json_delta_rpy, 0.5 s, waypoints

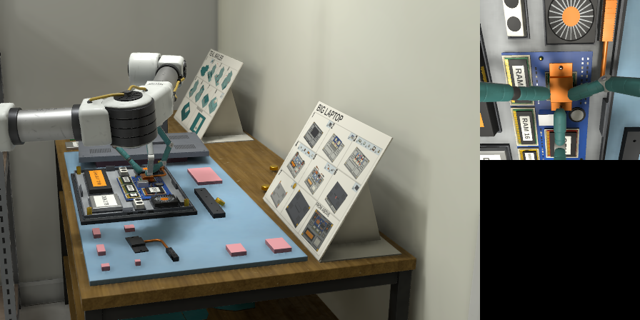R 564 25 29, 0 0 -100, 84 -54 0, 23, tips 0 -20 168, 15 8 168, -15 8 168. Base. Camera 255 -1649 553, 31 91 -27, 95 -32 1

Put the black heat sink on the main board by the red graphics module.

{"arm": {"position": {"x": -45.1, "y": -184.7, "z": 5.3}, "rotation": {"roll": 1.3, "pitch": 1.5, "yaw": -25.5}, "grip": 0.27, "thumb": {"thumb_x": 0.0, "thumb_y": -11.0, "thumb_z": 0.0}, "index": {"index_x": 11.0, "index_y": 7.0, "index_z": 0.0}, "middle": {"middle_x": -11.0, "middle_y": 7.0, "middle_z": 0.0}}, "base": {"forward": -0.1, "left": 0.0, "turn_left": 0.0}}
